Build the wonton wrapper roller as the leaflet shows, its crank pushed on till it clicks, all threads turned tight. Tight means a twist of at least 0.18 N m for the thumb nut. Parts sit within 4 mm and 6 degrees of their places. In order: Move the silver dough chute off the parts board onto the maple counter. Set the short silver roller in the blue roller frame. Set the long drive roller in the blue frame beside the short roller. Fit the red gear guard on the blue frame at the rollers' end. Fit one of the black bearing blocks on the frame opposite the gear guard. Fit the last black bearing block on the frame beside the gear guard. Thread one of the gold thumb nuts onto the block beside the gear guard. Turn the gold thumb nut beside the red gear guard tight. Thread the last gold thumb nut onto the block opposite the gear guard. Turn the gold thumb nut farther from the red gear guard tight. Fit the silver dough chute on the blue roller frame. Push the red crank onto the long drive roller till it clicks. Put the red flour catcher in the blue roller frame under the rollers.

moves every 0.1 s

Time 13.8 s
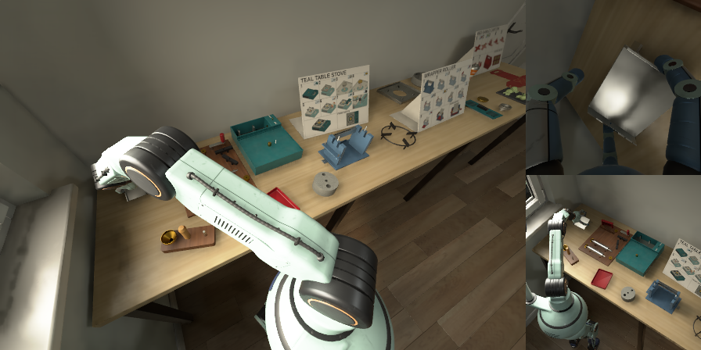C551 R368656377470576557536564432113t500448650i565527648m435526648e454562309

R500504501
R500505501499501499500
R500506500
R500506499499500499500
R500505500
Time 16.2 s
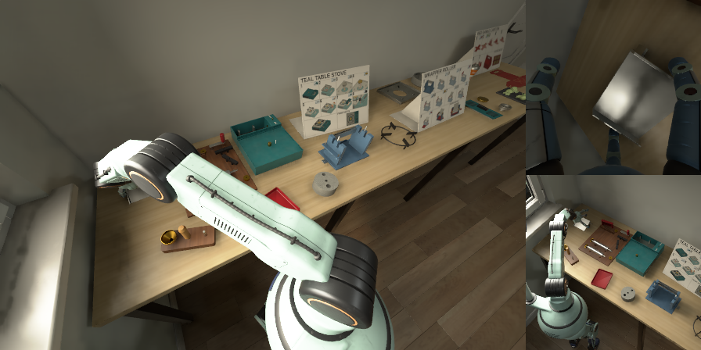C551 R368658378472578556536562431142t500418647i572542646m428542646e453567311

R501495498
R502493496
R504489492
R505484490500501501500t500505500i495497500m505497500
R503478493497505502500t500512500i489494500m511493500
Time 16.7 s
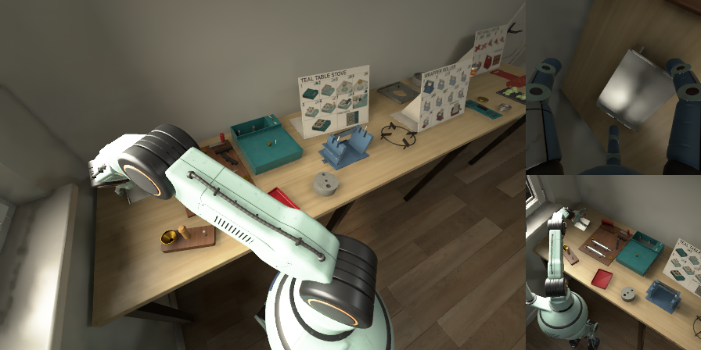C551 R369652375472578556535563430140t500422647i567539647m433539647e455561309

R502474498495510504500t500511500i490494500m510494500
R508476500493516507500t500509500i491494500m509494500
R516482499491521509500t500506500i490494500m510494500
R522488498491524510500t500505500i490494500m510494500
R527494498490526511500t500506500i490494500m510494500
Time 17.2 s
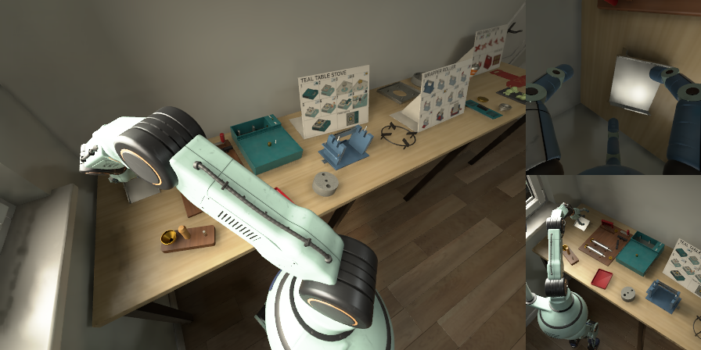C551 R377643374478582553497554416106t500436647i551529647m449529647e459552308

R529498498490526511500t500507500i490494500m510494500
R530499498490526510500t500508500i490494500m510494500
R531500498490527510500t500508500i490494500m510494500
R531501498490527510500t500509500i496498500m504498500
R530501498491526510500t500509500i496498500m504498500
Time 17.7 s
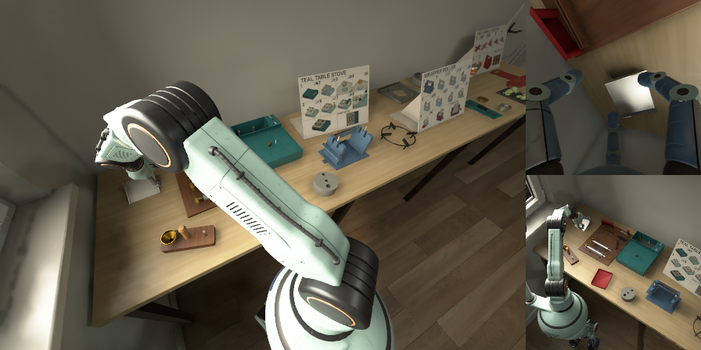C551 R394643373485588546446532422078t500448647i539522647m461522647e467542308

R531501498491526510500t500508500i497498500m503498500
R530500498491526510500t500500499i498499500m502499500
R531500499491527510500t500505499i490494498m510494498
R531501498491528509500t500505500i499499500m501499500
R531501498492528509500t500505500
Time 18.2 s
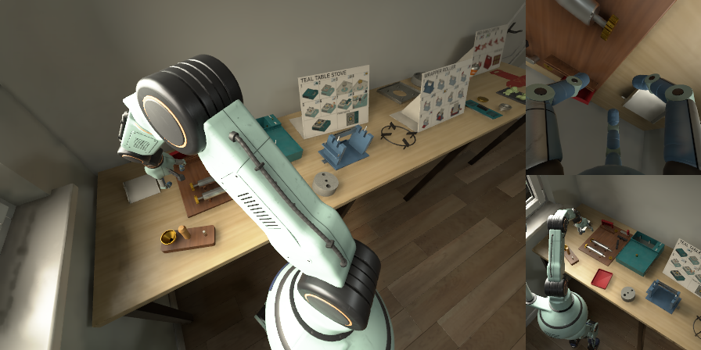C551 R411643371489592538410507457064t500457647i533519646m467519646e475534309

R530501498492528509500t500503500
R530501498493527508500
R530501498493528507500
R529500498493528507500
R529501498494528507500
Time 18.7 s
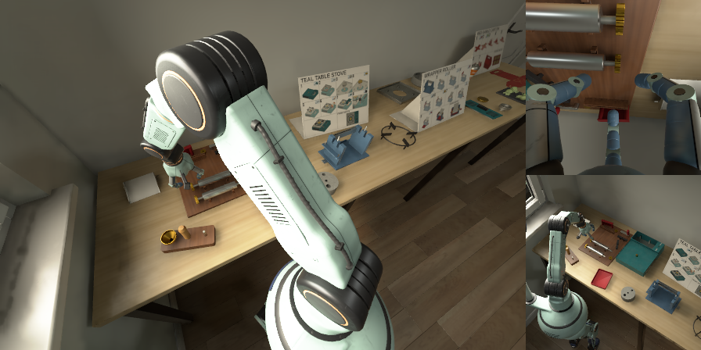C551 R427644370492595531401489508066t500459646i535520647m464520647e483528310

R530501498494528507500
R530501498494529507500
R530501498494529507500
R529502498494528507500
R529503498493527506500
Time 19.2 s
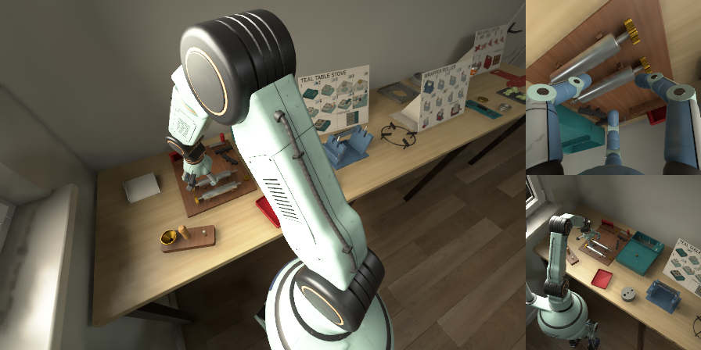C551 R443645368493597523422480559066t500459646i535520647m464520647e491523310

R527505498494527506500
R523508498495525506500
R516512499496520504500
R510516500496516503500
R505518500497511502500
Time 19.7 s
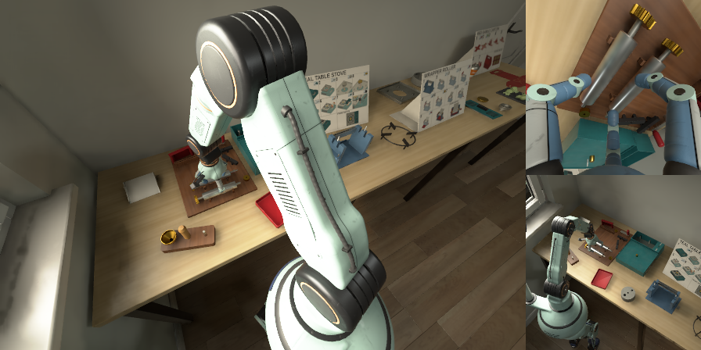C551 R453651367492598518453481586066t500459646i535520647m464520647e494523313

R502517500499507501500
R500510499
R499503499500501500500
R499500500
hold
hold
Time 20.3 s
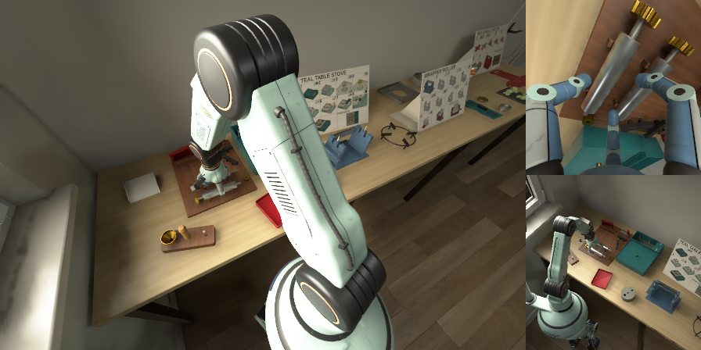C551 R453655367493598517457481588066t500459646i535520647m464520647e493525315

R500504501499500501500
R500508501498499501500
R500511501498499501500
R500512501
R500510501
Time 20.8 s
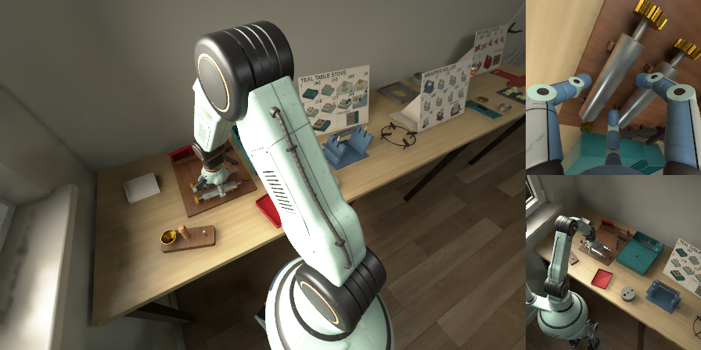C551 R453659368491598515456482588066t500459646i535520647m464520647e492528318

R501508500
R501507500
R500505500
hold
R500501500
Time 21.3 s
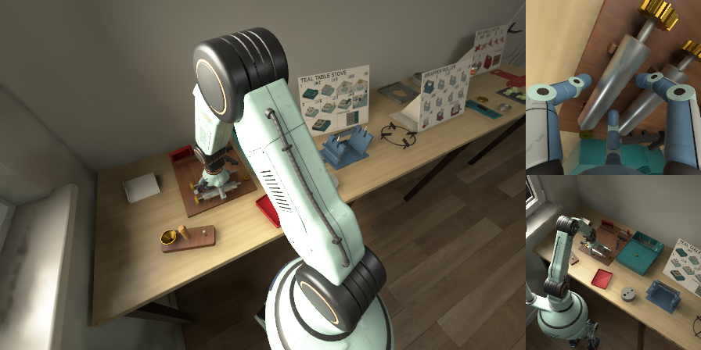C551 R453662368491598515456482588066t500459646i535520647m464520647e490530319

Rt500506500i494497500m506497500
Rt500512500i489494500m511494500
Rt500512500i489494500m511494500
Rt500512500i489494500m511494500
Rt500501500i492495500m508496500
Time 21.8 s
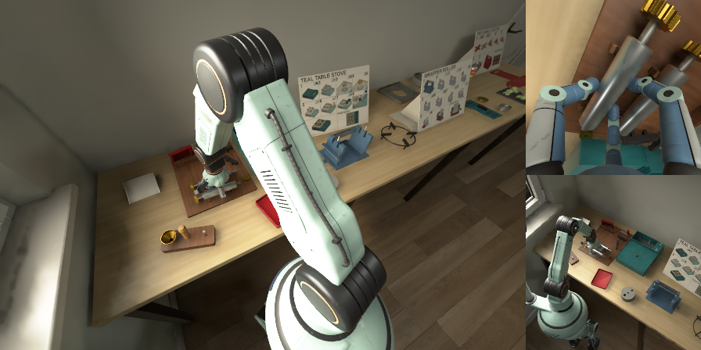C551 R453662368491598515456482588041t500470648i523514647m477514647e490530320

Rt500512495i485491493m515491493
Rt500525488i472483481m528483481
Rt500535480i465478470m534479470
Rt500534481i474480476m526480476
Rt500538478i482481484m517481485
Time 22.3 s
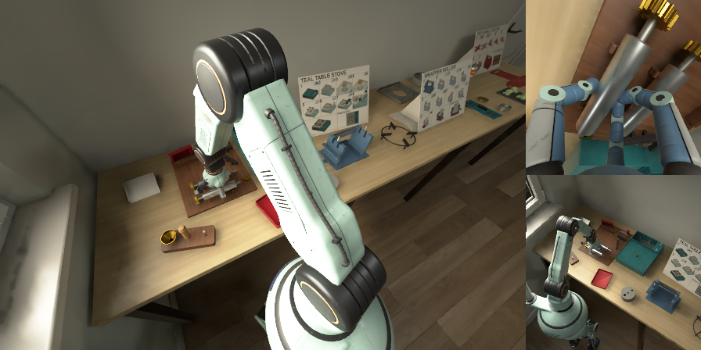C551 R453663368491598515456482588019t500470646i506510638m495510638e490530320

Ri483481486m516481487
Rt500537480i483480486
hold
Rt500537479i483479483m516479484
hold
R500498499i483478482m516478484
